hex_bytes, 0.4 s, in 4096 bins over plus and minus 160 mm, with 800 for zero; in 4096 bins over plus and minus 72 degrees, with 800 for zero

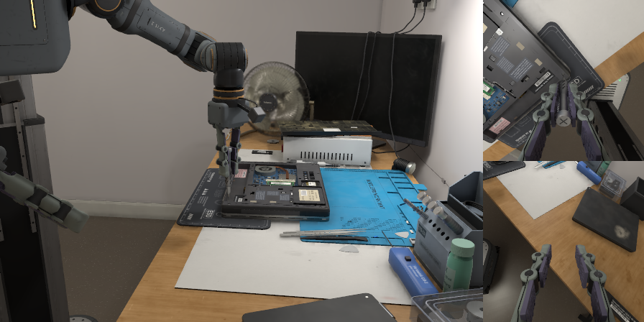R -212 224 495, 66 68 31, 60 -25 -76, 36. L -27 305 929, -1 100 0, -73 0 -68, 13. Camera 427, 0 30 95, 100 0 0

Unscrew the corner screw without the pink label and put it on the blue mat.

800800800800800800A967F280080880D7FFD52FFF
